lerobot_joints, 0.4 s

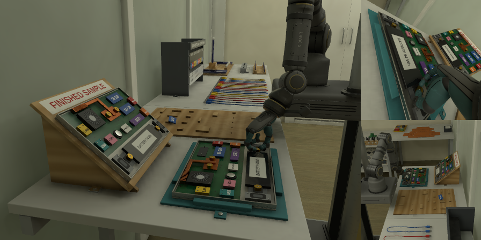R joints -69 38 4 129 -120 30 158, 228 347 783, -1 0 -100, 86 50 0, 3, tips 13 27 91, 15 50 92, 5 36 55. Torso joints 558. Base. Camera 254 1166 1124, 22 -93 -30, -97 -23 -1
{"j1.pos": -68.6, "j2.pos": 37.8, "j3.pos": 4.5, "j4.pos": 128.5, "j5.pos": -120.4, "j6.pos": 30.0, "j7.pos": 158.4, "grip.pos": 4, "thumb_x.pos": 13.4, "thumb_y.pos": 27.4, "thumb_z.pos": 91.0, "index_x.pos": 15.5, "index_y.pos": 49.9, "index_z.pos": 91.9, "middle_x.pos": 5.4, "middle_y.pos": 36.5, "middle_z.pos": 54.8, "t1.pos": 558.3, "forward.pos": 0.0, "left.pos": 0.0, "turn_left.pos": 0.0}

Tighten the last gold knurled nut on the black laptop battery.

{"j1.pos": -71.9, "j2.pos": 40.5, "j3.pos": 6.0, "j4.pos": 122.0, "j5.pos": -90.4, "j6.pos": 36.9, "j7.pos": 150.5, "grip.pos": 0, "thumb_x.pos": 16.5, "thumb_y.pos": 40.2, "thumb_z.pos": 83.4, "index_x.pos": 17.9, "index_y.pos": 37.3, "index_z.pos": 84.3, "middle_x.pos": 5.4, "middle_y.pos": 37.0, "middle_z.pos": 53.2, "t1.pos": 558.3, "forward.pos": 0.0, "left.pos": 0.0, "turn_left.pos": 0.0}
